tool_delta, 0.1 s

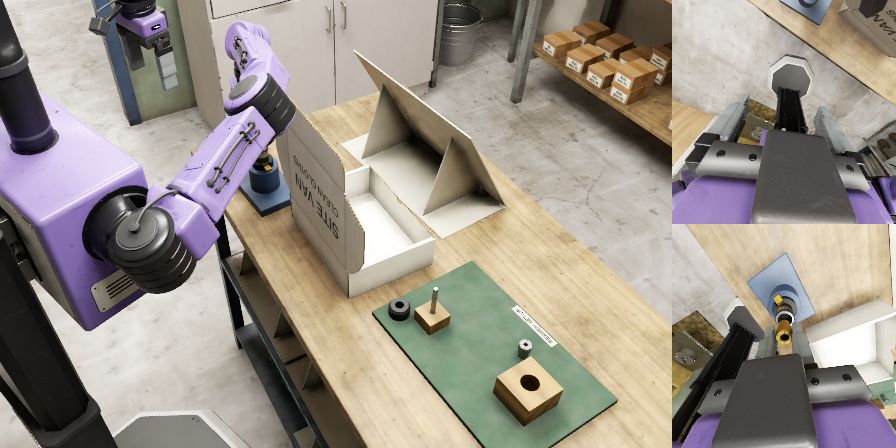R -191 868 1209, 0 100 -1, 98 0 20, 23. L -356 649 1086, 0 100 0, 73 0 -69, 94. Base. Camera 1056, -1 70 72, 100 2 0

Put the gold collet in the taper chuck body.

R500500527500500500477 L500500500 B500500500
